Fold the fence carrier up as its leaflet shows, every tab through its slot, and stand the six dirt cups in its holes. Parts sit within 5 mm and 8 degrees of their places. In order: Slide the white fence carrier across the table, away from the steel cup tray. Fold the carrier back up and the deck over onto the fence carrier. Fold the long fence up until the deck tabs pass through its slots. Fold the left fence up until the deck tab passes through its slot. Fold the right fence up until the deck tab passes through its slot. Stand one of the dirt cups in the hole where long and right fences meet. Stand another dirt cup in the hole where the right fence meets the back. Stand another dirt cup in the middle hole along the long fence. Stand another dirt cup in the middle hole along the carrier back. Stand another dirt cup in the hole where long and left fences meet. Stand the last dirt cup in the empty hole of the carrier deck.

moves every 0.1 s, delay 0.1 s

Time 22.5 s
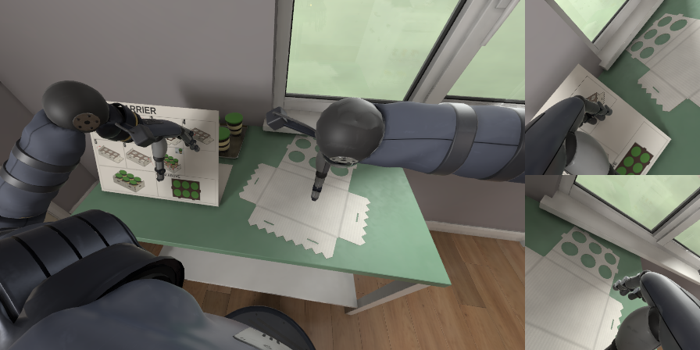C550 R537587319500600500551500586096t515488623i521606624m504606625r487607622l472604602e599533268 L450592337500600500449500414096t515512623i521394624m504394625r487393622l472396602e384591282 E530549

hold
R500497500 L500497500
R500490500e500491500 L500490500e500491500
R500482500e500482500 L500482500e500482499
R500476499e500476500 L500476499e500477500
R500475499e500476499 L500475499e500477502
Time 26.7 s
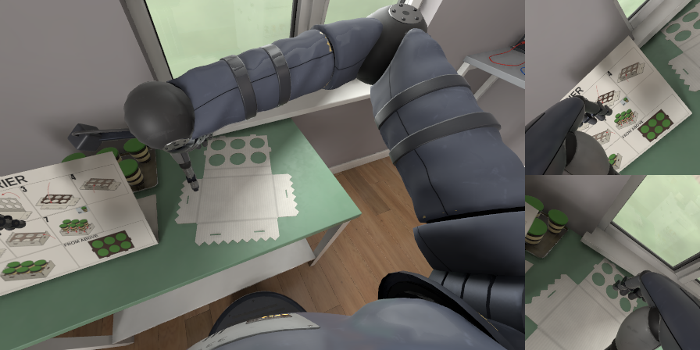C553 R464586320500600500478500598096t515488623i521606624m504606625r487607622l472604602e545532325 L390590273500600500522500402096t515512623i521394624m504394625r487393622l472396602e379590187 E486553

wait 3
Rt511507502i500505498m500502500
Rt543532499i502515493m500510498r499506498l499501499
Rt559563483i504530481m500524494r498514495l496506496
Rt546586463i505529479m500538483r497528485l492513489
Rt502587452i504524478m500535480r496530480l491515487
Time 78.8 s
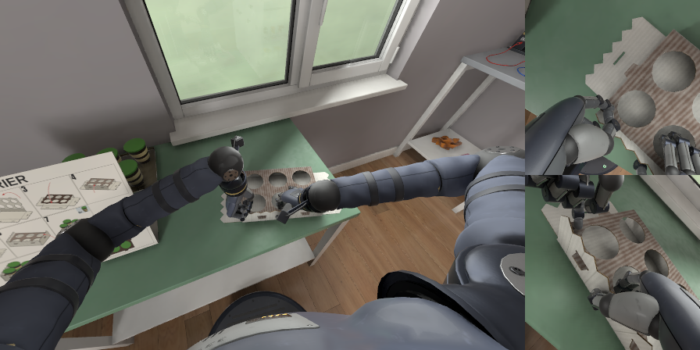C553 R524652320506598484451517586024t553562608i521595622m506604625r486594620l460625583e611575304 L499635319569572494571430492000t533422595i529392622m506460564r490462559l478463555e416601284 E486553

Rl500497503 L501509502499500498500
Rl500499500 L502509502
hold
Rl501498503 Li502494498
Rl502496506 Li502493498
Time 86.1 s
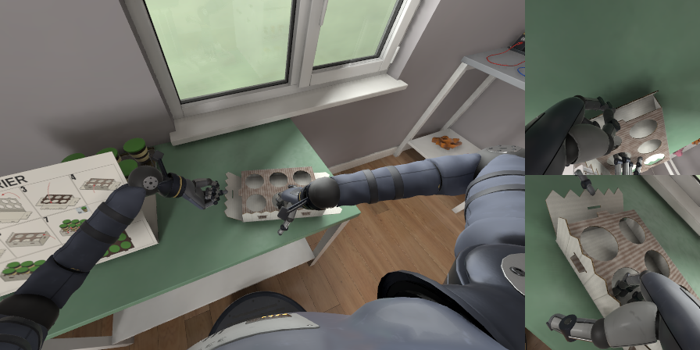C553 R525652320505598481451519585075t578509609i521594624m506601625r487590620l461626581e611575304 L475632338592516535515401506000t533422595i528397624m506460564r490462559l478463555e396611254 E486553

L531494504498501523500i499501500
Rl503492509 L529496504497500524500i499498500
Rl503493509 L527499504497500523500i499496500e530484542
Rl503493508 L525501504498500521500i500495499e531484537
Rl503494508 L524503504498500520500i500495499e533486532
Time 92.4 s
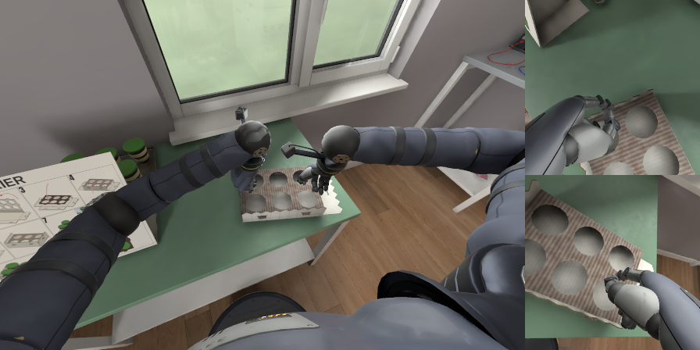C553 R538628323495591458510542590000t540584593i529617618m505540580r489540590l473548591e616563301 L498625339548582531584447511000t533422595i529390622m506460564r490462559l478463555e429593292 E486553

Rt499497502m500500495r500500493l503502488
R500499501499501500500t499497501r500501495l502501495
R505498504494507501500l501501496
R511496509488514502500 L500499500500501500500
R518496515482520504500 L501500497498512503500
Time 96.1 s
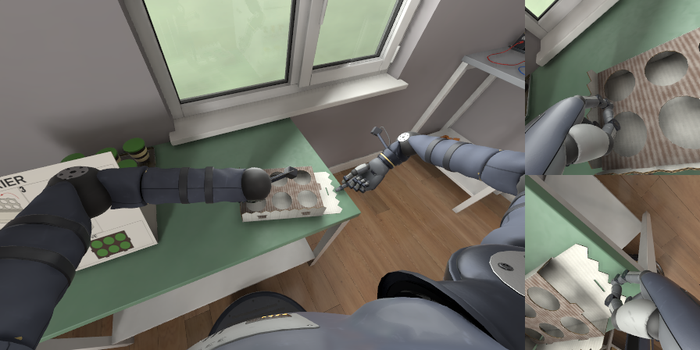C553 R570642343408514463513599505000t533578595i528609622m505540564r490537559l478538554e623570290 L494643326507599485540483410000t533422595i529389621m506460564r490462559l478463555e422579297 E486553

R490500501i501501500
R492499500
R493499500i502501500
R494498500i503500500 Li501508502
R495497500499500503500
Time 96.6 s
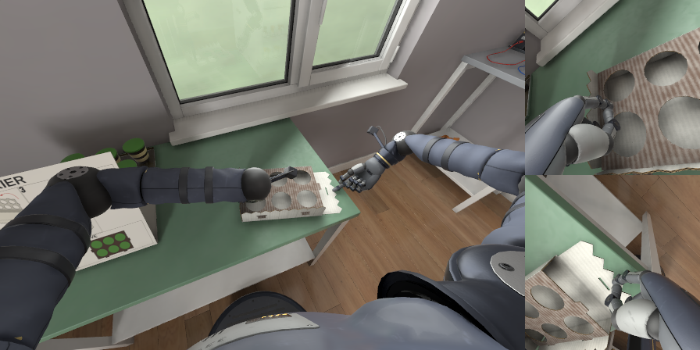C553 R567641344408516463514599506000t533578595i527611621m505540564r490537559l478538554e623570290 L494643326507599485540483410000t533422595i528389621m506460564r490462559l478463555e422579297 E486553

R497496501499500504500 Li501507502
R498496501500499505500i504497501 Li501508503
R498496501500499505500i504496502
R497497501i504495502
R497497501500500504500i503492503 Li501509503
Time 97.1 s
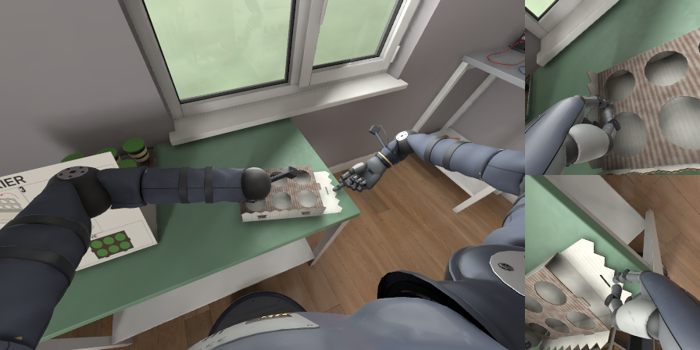C553 R568639343408512463511599505000t533578595i528615619m505540564r490537559l478538554e623570290 L494643326507599485540483410000t533422595i529389621m506460564r490462559l478463555e422578297 E486553

R498496501500500504500i503491503
R497496501500499505500i502491503
R497495502500499505500i502492502
R496495502500499506500i501492502 Li501510503
R496495501500499506500
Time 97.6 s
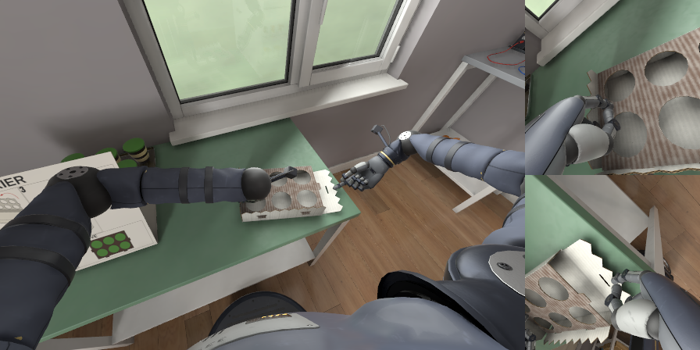C553 R568637343407508464507600505000t533578595i529611621m505540564r490537559l478538554e623570289 L494643326507599485540483410000t533422595i529389621m506460564r490462559l478463555e422578297 E486553

R494494500499500505500i501494502
R493492500499500504500i501494502
R489490500500499500500
R484489500501499494500i501498501
R477488499501499484500
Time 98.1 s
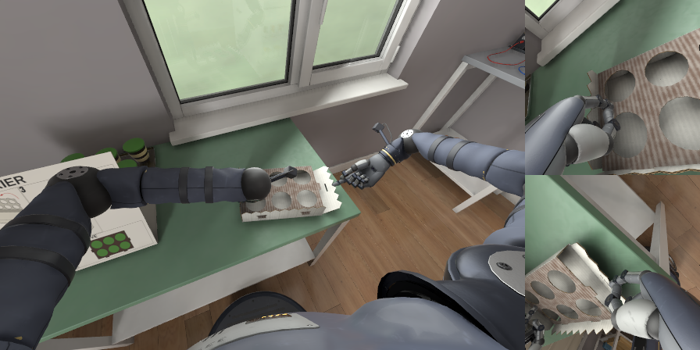C553 R567633343407505464503600505000t533578595i530603623m505540564r490537559l478538554e624569289 L494643326507599485540483410000t533422595i529390621m506460564r490462559l478463555e422578297 E486553

R472488498501499476500i500501500 Li501510503
R469490497502500474500i500503499
R469493498502500475500i499504499
R470496498501500476500i499505499
R472499498501500478500i499506499e483497524
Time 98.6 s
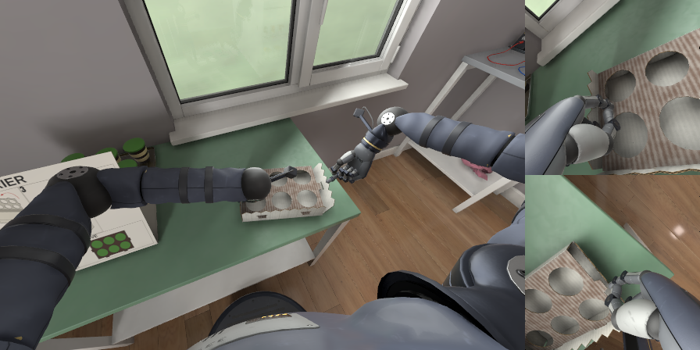C553 R554629343417542464542590508000t533578595i529602623m505540564r490537559l478538554e624564291 L494643327507599485540483410000t533422595i529390621m506460564r490462559l478463555e422578297 E486553

R475502498501500480500i500507498e480497526
R477504499501500481500i500508498
R479506499501500483500i500508497
R481507499500500485500i501508497
R484508499500500487500
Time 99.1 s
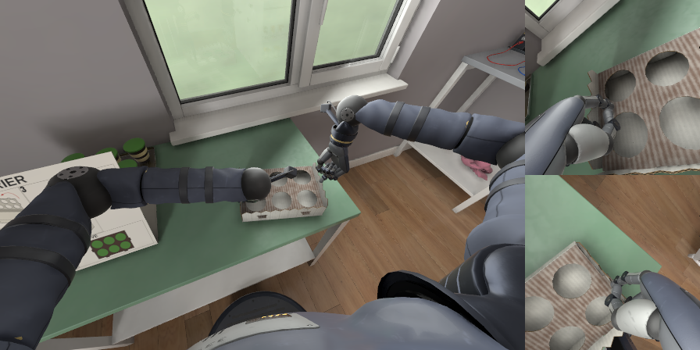C553 R543629342438571466572568510000t533578595i527607623m505540564r490537559l478538554e614562304 L494643327507599485540483410000t533422595i529390621m506460564r490462559l478463555e422579297 E486553

R486509499500500490500i503507497
R489508499499499493500 Li500511503
R492508500499499496500i504502499
R495507501499500499500i504500500
hold
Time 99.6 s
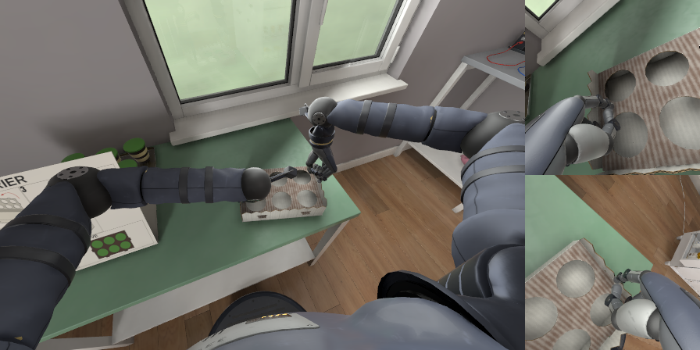C553 R537631342453582467584553511000t533578595i526616619m505540564r490537559l478538554e605563313 L494643327507599485540483410000t533422595i529390621m506460564r490462559l478463555e422579297 E486553

hold
Ri505497501 Li499511503
hold
R502505501i506496502
R505503501i506492503 Li499511504
R505499501i506494502 Li499512504
R503493502i506494502
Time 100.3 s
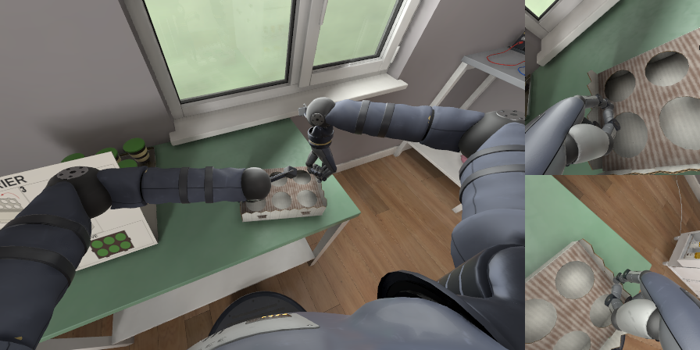C553 R538631341454582467585552510000t533578595i528613620m505540564r490537559l478538554e605563312 L494643327507599485540483410000t533422595i529390621m506460564r490462559l478463555e422579297 E486553

R501484502i504495502 L500502498
R502477501i499499501 L500496497
R512480500500499501500i496501500 L501490497i500510503
R526488498501498501500i496502499 L500483499i500506502
R540498487504493505500 L496472504499498500500i500492498
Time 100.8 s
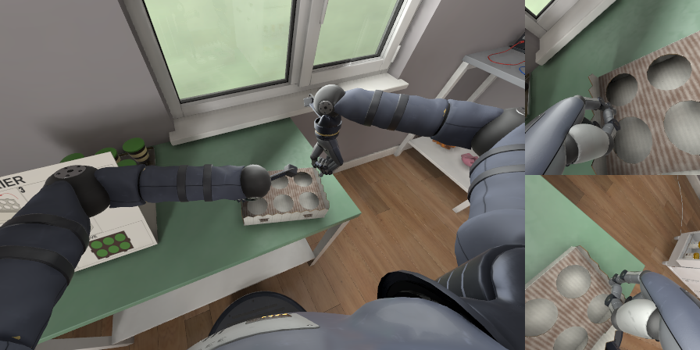C553 R541623341452581466584553510000t533578595i531608622m505540564r490537559l478538554e608560309 L494641325508598482540481410000t533422595i528401625m506460564r490462559l478463555e422578296 E486553

R550506474507487509500 L490464510501497500500i500491497
R551510467508484511500 L477471521504493502500i500491497
R545510468508484510500 L463485532506488503500i500495498
R534508476507487508500 L455495540506486504500e485490496
R524506483505491506500 L453498542506486505500e486490496
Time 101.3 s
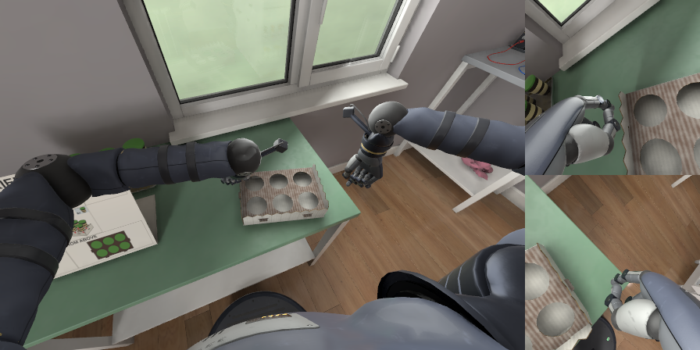C553 R564625329448578465570562535000t533578595i529609621m505540564r490537559l478538554e629557282 L485628335507599488550486414000t533422595i529392622m506460564r490462559l478463555e415571297 E486553

R514504491502495503500 L453499541506486505500e490493497
L454500539506486505500e490496496
L450500536505485504500e491498496
R499500500 L447501531503485503500e491498496
L444503527502485501500e488499494
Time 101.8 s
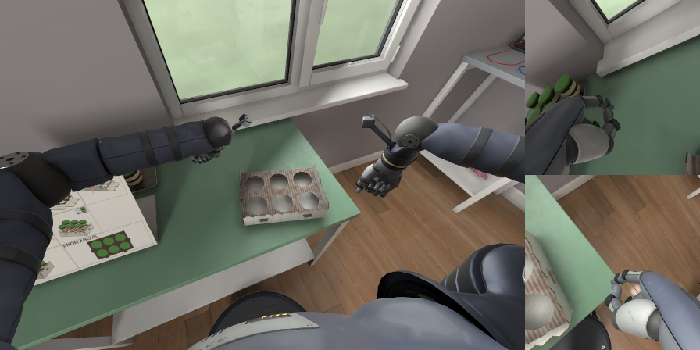C553 R571627324447577464563564543000t533578595i529609621m505540564r490537559l478538554e633555271 L459627356501600499571498430000t533422595i528390621m506460564r490462559l478463555e410567295 E486553

L444503524501485500500e490500495
L447503521501486500500e493499497
L453503519501487501500
L462503515500490501500
L473502510500493500500
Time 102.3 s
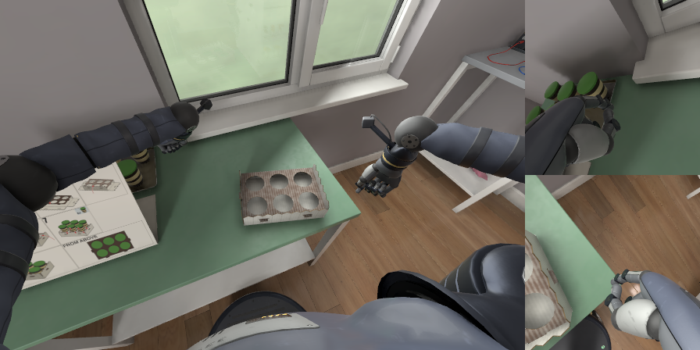C553 R571627323447577464563564543000t533578595i529609621m505540564r490537559l478538554e633555271 L431629370500600500587500451000t533422595i528390621m506460564r490462559l478463555e406567293 E486553

L485501505501496500500
hold
hold
hold
hold
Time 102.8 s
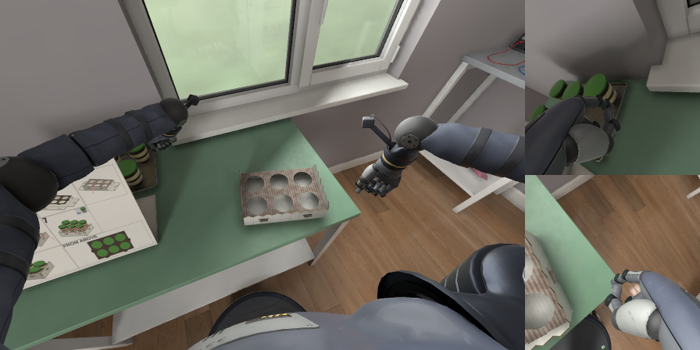C553 R571627324447577464564564543000t533578595i529609621m505540564r490537559l478538554e633555271 L424629373500600500590500457000t533422595i528390621m506460564r490462559l478463555e406567293 E486553

hold
R500499499
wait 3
R500498500 L500498500
R500492500e500492500 L500492500e501492501
R500484500e500483500 L500483500e501483501
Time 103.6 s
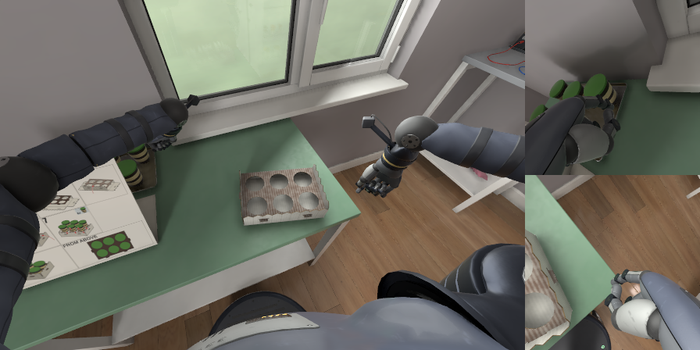C553 R571627323447577464564564543000t533578595i529609621m505540564r490537559l478538554e633555271 L424629372500600500590500457000t533422595i528390621m506460564r490462559l478463555e406567292 E486553

R500477500e500478499 L500476500e501477501
R500474499e500478499 L500474499e500476500
R500475499e500478499 L500475500e500477500
R500477500e500478499 L500477500e500478500
R500481500e500479500 L500481500e501480500
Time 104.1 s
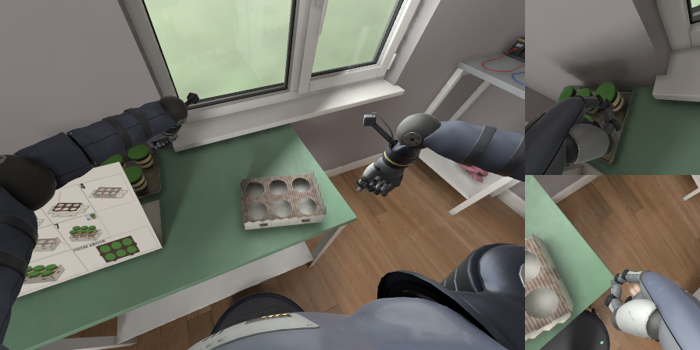C553 R571625323447577464564564543000t533578595i529609621m505540564r490537559l478538554e634555271 L424628373500600501590500457000t533422595i528390621m506460564r490462559l478463555e405567293 E486553

R500488500e500482501 L500488500e502484500
hold
hold
hold
hold
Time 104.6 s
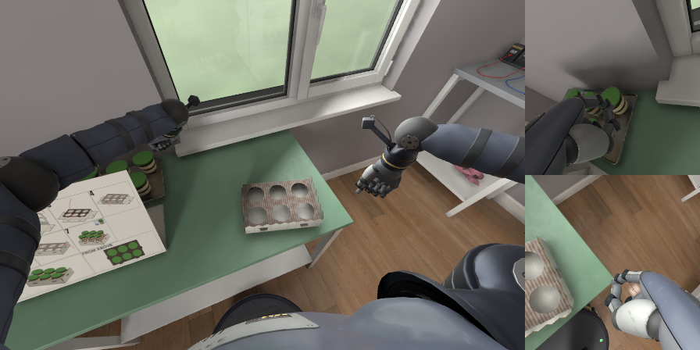C553 R571627323447577464563564543000t533578595i529609621m505540564r490537559l478538554e633555271 L424630373500600500590500457000t533422595i528390621m506460564r490462559l478463555e406568293 E486553

hold
R499499500 L499499499
L498500499 B500500499
R499500501 L498500499 B500500498
R499500501 L498500499500499500500 B500500496
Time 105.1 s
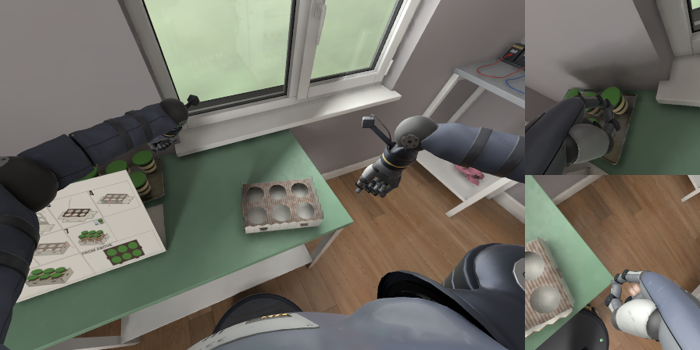C553 R571627323447577464563564543000t533578595i529609621m505540564r490537559l478538554e633555271 L424629372500600501590500457000t533422595i528390621m506460564r490462559l478463555e406567292 E486553

R498500501 L498500498 B500500494
R497500501500499500500 L497500498 B500500492
R497500501 L496499497500499500500 B500500492
R495500503500499500500 L494499496 B500500491
R493499504500498500500 L491500495500499500500 B500500489
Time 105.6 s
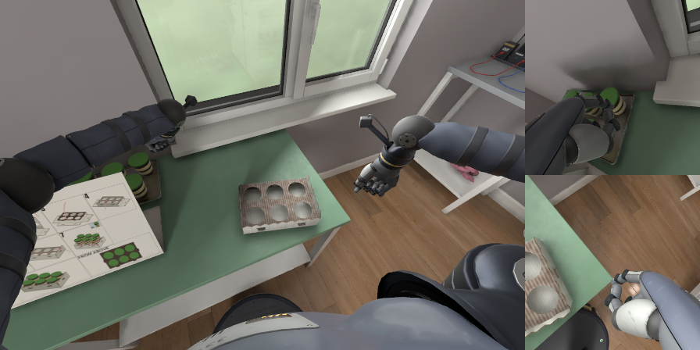C553 R570627324447577463563564544000t533578595i529609621m505540564r490537559l478538554e633556272 L422629372500600501591500458000t533422595i528390621m506460564r490462559l478463555e404567292 E486553

R493499504 L490500495500498500500 B500500488
R493500504500498500500 L490500494499498500500 B500500487
R491500505500498500500 L489500493499498500500 B500500486
R490500505500497500500 L486500492500497500500 B500500484
R489500506500497500500 L485500491500497500500 B500500483
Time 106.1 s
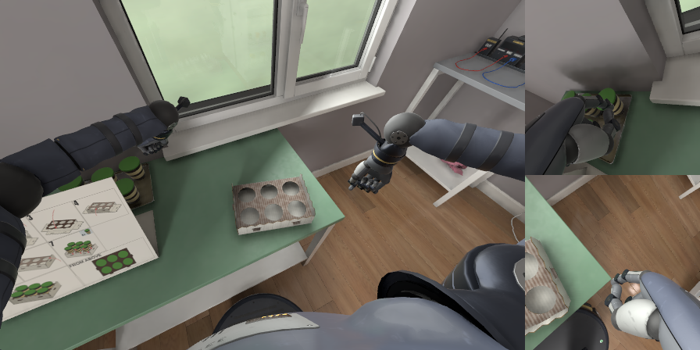C553 R566627326449577461562564546000t533578595i529609621m505540564r490537559l478538554e631557277 L417629369500600500592500461000t533422595i528390621m506460564r490462559l478463555e400567289 E486553

R489500506500497500500 L485500490500497500500 B500500482
R487499506500497500500 L484500490500497500500 B500500482
R486500506500497500500 L482500489500497500500 B500500481
R485500507500497500500 L482500488500496500500e487496490 B500500480
R485500507500496500500 L481500487500496500500 B500500479
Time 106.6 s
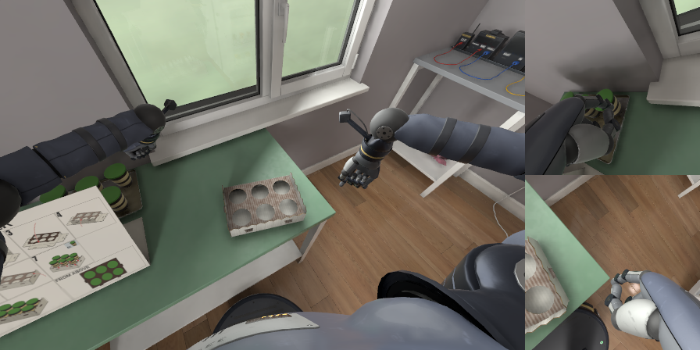C553 R559627330451577458559564549000t533578595i529609621m505540564r490537559l478538554e628560284 L408629364500600500594500466000t533422595i528390621m506460564r490462559l478463555e394568285 E486553

R485500507500496500500 L481499486500496500500 B500500478
R484500507501496500500 L481500485500496500500 B500500477
R483499507501496500500 L480500484500496500500 B500500477
R482499507500496500500 L479500483499496500500 B500500477
R481500507500495500500 L478500483499495500500 B500500476
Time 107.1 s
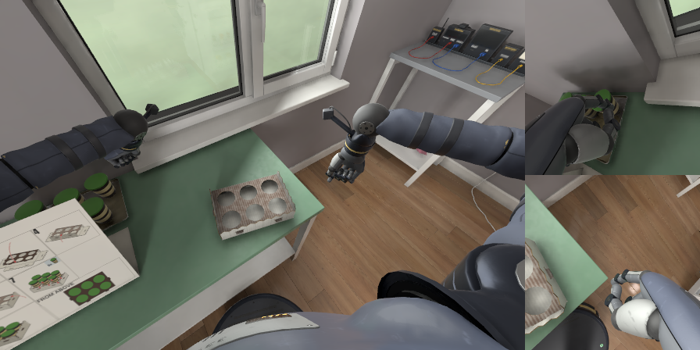C553 R551627334454577455555564554000t533578595i529609621m505540564r490537559l478538554e623562292 L398629356500600501596500474000t533422595i528390621m506460564r490462559l478463555e386567278 E486553

R480500507500495501500 L478500482500495500500 B500500475
R480500506500496501500 L479500482500496500500e486496483 B500500475
R480500506500496500500 L479500481500495500500e487496483 B500500475
R480500506500495500500 L479499480500495500500e487496482 B500500475
R479500506500495500500 L479500479500495500500 B500500475
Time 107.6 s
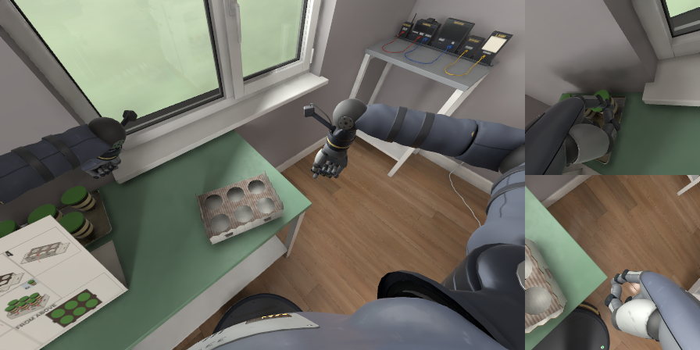C553 R541627337458576451550564558000t533578595i529609621m505540564r490537559l478538554e616565301 L386629347500600500598500482000t533422595i528390621m506460564r490462559l478463555e379566269 E486553

R479500505500495500500 L479500479500495500500 B500500475
R479499505500495500500e483501515 L479500478500495500500 B500500475
R479499504500495500500e484499514 L479499478500495500500 B500500475
R478500504501495500500 L480500478499495500500 B500500475
R478500503501495500500 L481500477499495500500 B499500476
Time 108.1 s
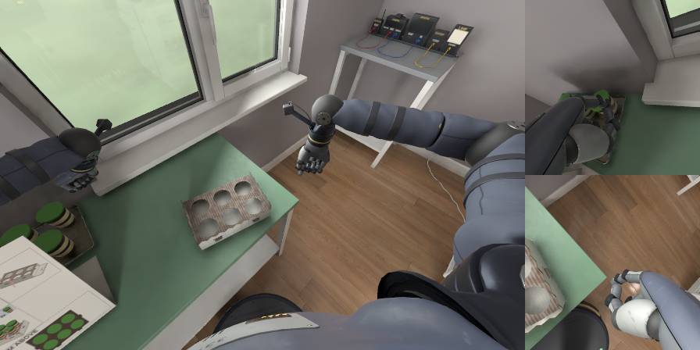C553 R530627340463576447544565562000t533578595i529609621m505540564r490537559l478538554e607566309 L375629335500600501600500492000t533422595i528390621m506460564r490462559l478463555e372565258 E486553

R479500503500496500500 L482500477500495500500 B499500476
R479500503500496500500 L482500476500496500500 B500500476
R480500502500495500500 L483500477500496500500 B500500477
R480500503500495500500 L483500478500495500500 B500500478
R480500502500496500500 L484500478500495500500 B500500478
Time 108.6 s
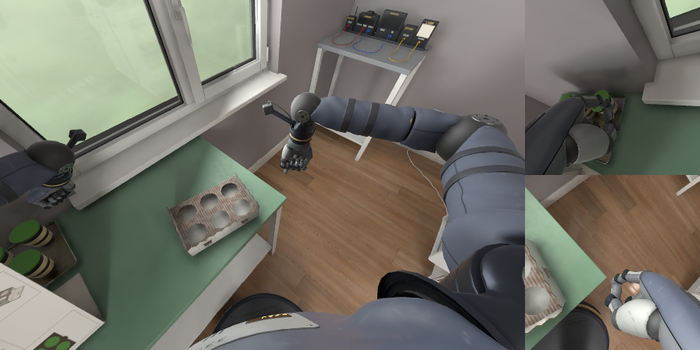C553 R518627342468577444539564566000t533578595i529609621m505540564r490537559l478538554e597567316 L365629323500600500600500500000t533422595i528390621m506460564r490462559l478463555e367564247 E486553

R480499501500496500500 L485500478500496500500 B500500479
R481500501500496500500 L486500478500496500500 B500500480
R482500500500496500500 L487500478500496500500 B500500481
R483500500500496500500 L487500480499496500500 B500500482
R483500500501496500500 L488500481499496500500 B500500483
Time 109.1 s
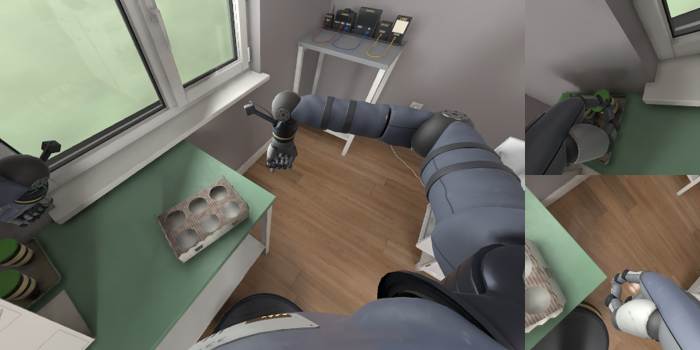C553 R508627343472576442533565569000t533578595i529609621m505540564r490537559l478538554e588569321 L356630311500600501600500508000t533422595i528390621m506460564r490462559l478463555e364562236 E486553

R484500500501497500500 L489499481500496500500 B500500483
R485500500500497500500e487497505 L490500482500496500500 B500500484
R486499500500497500500 L491500483500497500500 B500500486
R486499500500497501500 L492500483500497500500 B500500487
R487500499500497500500 L492500484500497500500 B500500488
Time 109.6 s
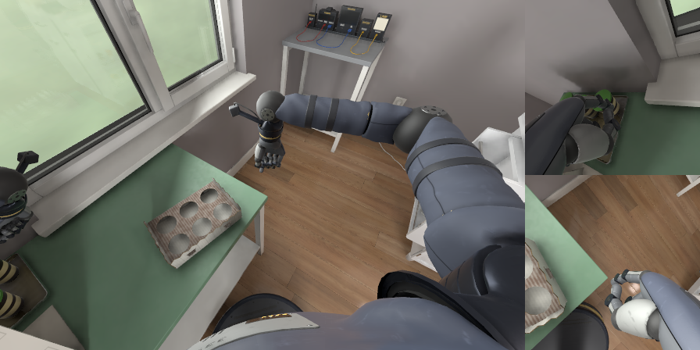C553 R500627343476577440529564571000t533578595i529609621m505540564r490537559l478538554e580568324 L350630302499600500599501515000t533422595i528390621m506460564r490462559l478463555e363561228 E486553

R489500499500497500500 L493500486 B500500490
R490500499 L494500487500498500500 B500500491
R491500499500498500500 L494500488500498500500 B500500492
R492500499500498500500 L495499490500498499500 B500500493
R493500499 L496500491500498499500 B500500495
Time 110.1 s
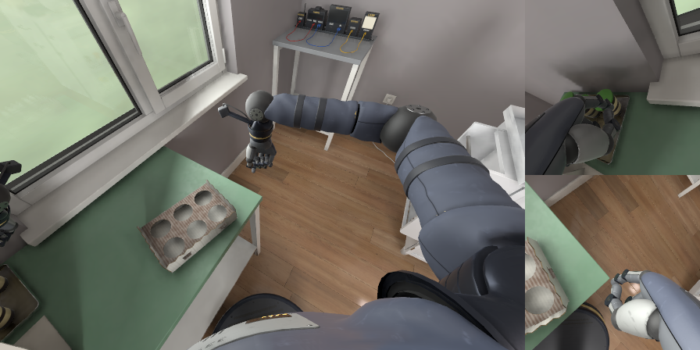C553 R494627342479577439525564572000t533578595i529609621m505540564r490537559l478538554e574569325 L347630294499600500598501519000t533422595i528390621m506460564r490462559l478463555e363559222 E486553

R494500499500499500500 L497500492500498500500 B500500496
R495500499 L497500494
R496500499500499500500 L498500495
R497500500 L498500496500499500500
R498500500500499500500 L499500497
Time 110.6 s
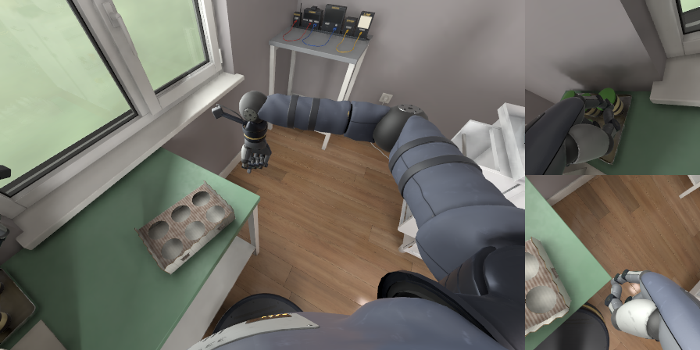C553 R491627342480576439524564573000t533578595i529609621m505540564r490537559l478538554e571569326 L345630290500600500598500522000t533422595i528390621m506460564r490462559l478463555e363559218 E486553

L499499498
hold
hold
hold
E507500
E528500
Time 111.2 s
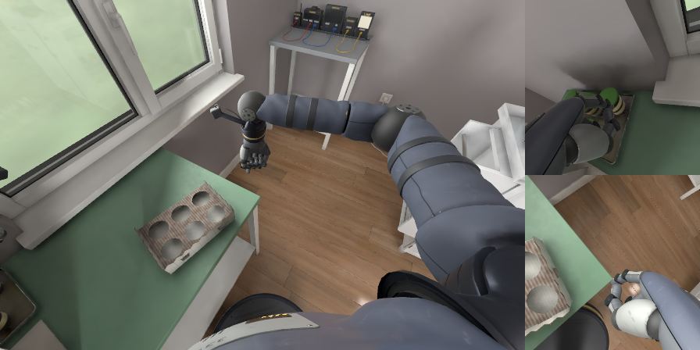C553 R490627342481576438523564573000t533578595i529609621m505540564r490537559l478538554e570569326 L344629289500600500597500523000t533422595i528390621m506460564r490462559l478463555e363558218 E486553

E561499
E594498
E620497
E631497
E625497
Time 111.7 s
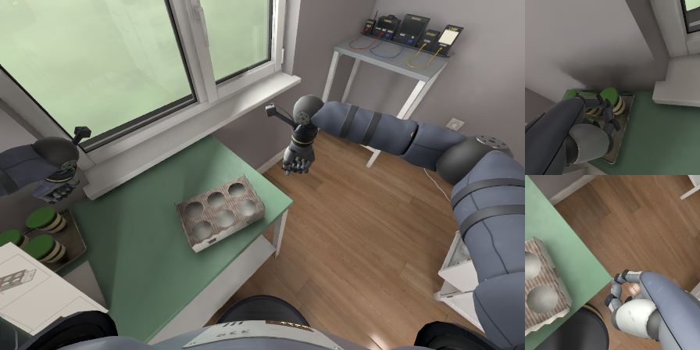C553 R528627339462576448546564561000t533578595i529609621m505540564r490537559l478538554e599569297 L373630338500600500599500489000t533422595i528390621m506460564r490462559l478463555e367559264 E505552

E603498
E569499
hold
hold
hold
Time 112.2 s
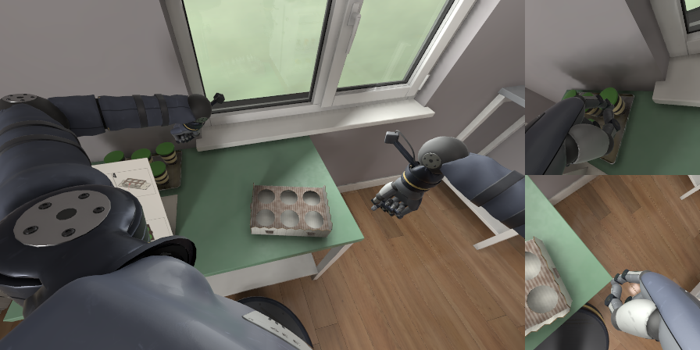C552 R579628312441576474570564531000t533578595i529609621m505540564r490537559l478538554e620569241 L443630386500600500581500442000t533422595i528390621m506460564r490462559l478463555e401559325 E535552

hold
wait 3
Lt500503504m500501502
Lt498521520i498501502m500503515
Lt492548531i497504503m500484546r500500502l501499501
Lt488573526i496505503m500456557r500499505
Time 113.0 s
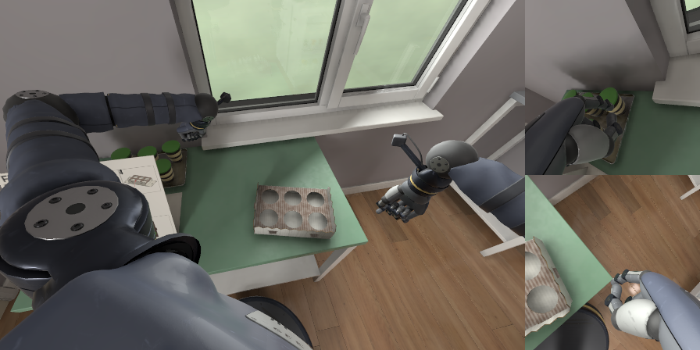C552 R580628310441576475570564530000t533578595i529609621m505540564r490537559l478538554e620569239 L445630387500600500580500441000t532432607i528390622m505463573r490462559l478463555e402559327 E536552

Lt487565511i497504501m501435543l501499504
Lt489544498m501447517
Lt493523495
Li500497499m500490499r500499501
Lr500499501l500499501
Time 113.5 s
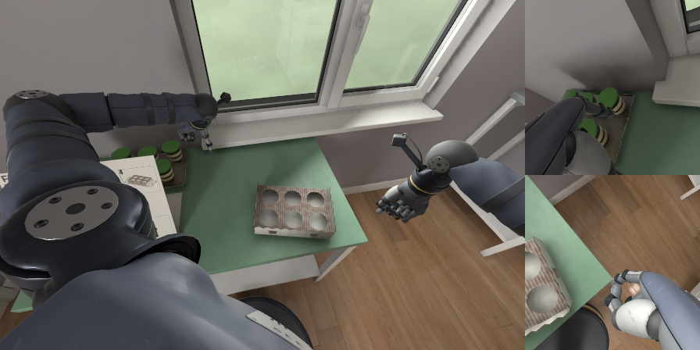C552 R580628310441576475570564530000t533578595i529609621m505540564r490537559l478538554e620569239 L445630387500600500580500441096t516509624i524398626m506396626r490461564l479462559e402559327 E536552

Lr500499501
L499500500t500498501i500501500m500502500r500499501
L490503505500499500500t500497501i500501500
L476506512500498500500r500500501
L461510519500498500500
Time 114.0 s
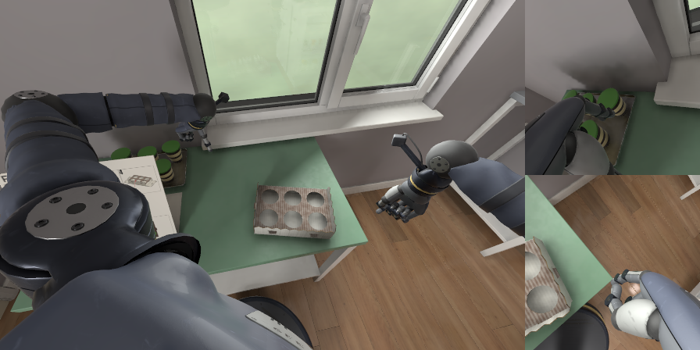C552 R580628310441576475570564530000t533578595i529609621m505540564r490537559l478538554e620569239 L442631389500600500581500441096t515510624i523401626m506396625r490460565l478461560e402559326 E536552

L451513525500497500500
L445515528500496500500
L445515528500496500500
L448515526500496500500
L454516524501497501500
